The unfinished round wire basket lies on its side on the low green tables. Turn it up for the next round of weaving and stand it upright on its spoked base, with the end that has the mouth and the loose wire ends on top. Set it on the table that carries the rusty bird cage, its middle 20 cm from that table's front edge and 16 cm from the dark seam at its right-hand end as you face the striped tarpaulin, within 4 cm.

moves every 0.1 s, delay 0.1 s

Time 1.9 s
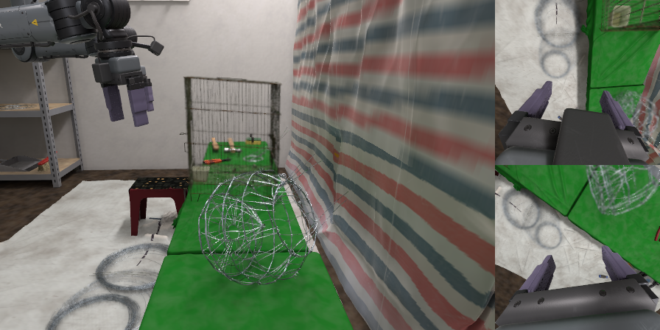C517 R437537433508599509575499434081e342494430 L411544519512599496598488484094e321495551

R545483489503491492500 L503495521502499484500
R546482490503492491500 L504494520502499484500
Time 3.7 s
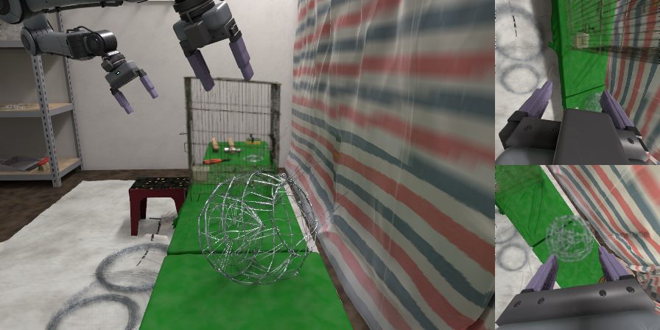C517 R489517421536589528589476461076e384474437 L413541534550587502586451484094e310488581

R500519500e500518499 L499519499e499518499
R500523499e500520500 L499524499e499521499
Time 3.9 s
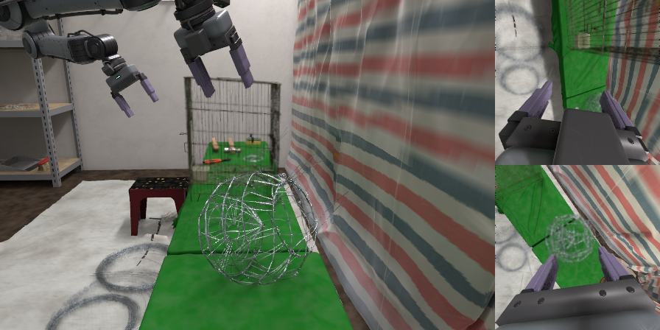C517 R489521422536589528589476461076e384477437 L413544534550587502586451484094e310490581

R500525499e500521500 L500526500e499521499
R500522501e500521500 L500522500e499520499
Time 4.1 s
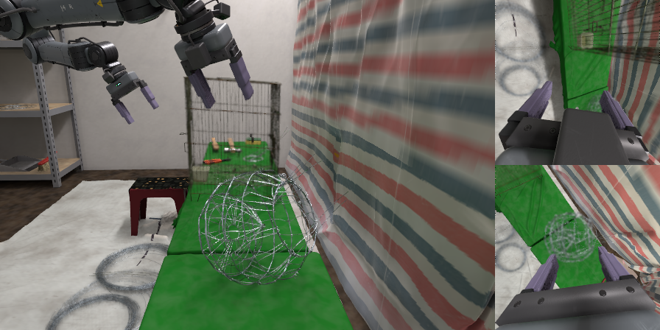C517 R489527421536589528589476461076e384482436 L413550534550587502586451484094e310495581

R500520500e500520500 L500519500e500520500
R500520500e500520500 L500520500e500520500
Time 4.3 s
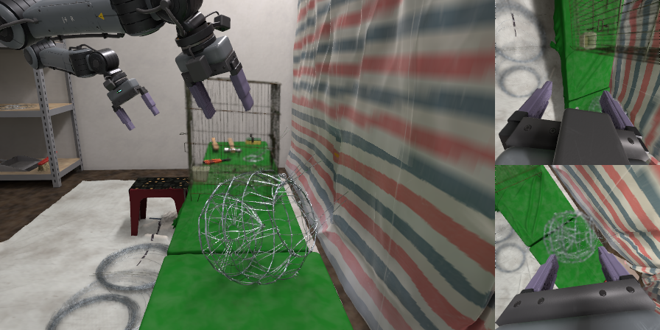C517 R489531421536589528589476461076e384486436 L413555534550587502586451484094e310500581

R500520500e500520500 L500521500e500520500
R500520500e500520500 L500521500e500520500
